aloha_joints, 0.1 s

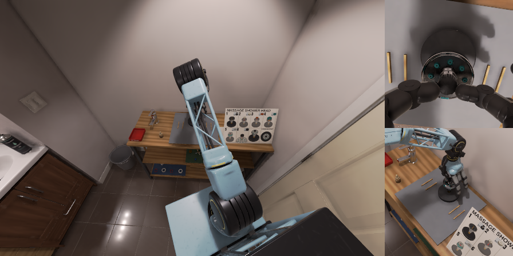R joints -1 54 -26 76 25 57 81, 844 -191 163, 0 0 -100, -35 -94 0, 19, tips 0 -24 158, 30 95 176, 0 19 159, -30 94 176. Torso joints 578. Camera 13 174 909, 63 -25 -73, -37 -93 0
[-0.026, 0.934, -0.458, 1.327, 0.443, 0.987, 1.408, 0.13, 0.000, -0.024, 0.158, 0.030, 0.095, 0.176, 0.000, 0.019, 0.159, -0.030, 0.094, 0.176, 0.578]

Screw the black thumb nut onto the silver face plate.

[-0.075, 0.961, -0.546, 1.322, 0.523, 1.008, 1.765, 0.03, 0.000, -0.020, 0.156, 0.030, 0.095, 0.176, 0.000, 0.014, 0.158, -0.030, 0.094, 0.176, 0.577]
